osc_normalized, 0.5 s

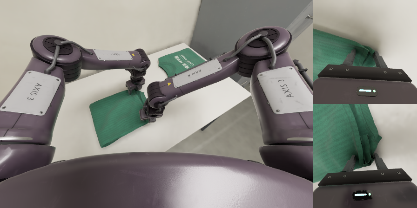R 389 46 19, 20 19 -96, 24 -96 -14, 56. L 587 153 20, 12 28 -95, 66 -74 -14, 56. Base. Head 0 58. Camera 125 0 598, 53 0 -85, 0 -100 0

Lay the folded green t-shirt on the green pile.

[-0.019, 0.061, -0.005, 0.007, -0.006, -0.001, 0.44, -0.042, 0.042, -0.010, 0.000, 0.000, 0.000, 0.42, 0.000, 0.000, 0.000, 0.000, 0.000]
